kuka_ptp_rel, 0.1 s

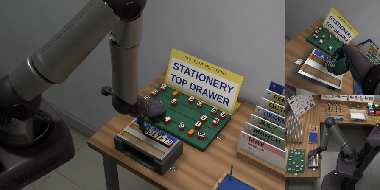R joints 25 51 11 129 -20 -34 -13, 439 -26 85, 2 0 -100, 98 22 2, 19, tips 15 23 124, 15 70 125, 7 44 74, -10 40 66, -22 39 59. Torso joints 817. Base. Camera -167 -778 1087, 46 59 -67, 77 -63 -3

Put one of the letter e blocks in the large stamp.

PTP_REL {A1 -0.30, A2 0.47, A3 0.23, A4 -3.49, A5 0.77, A6 2.85, A7 0.98}
GRIP(18.3)
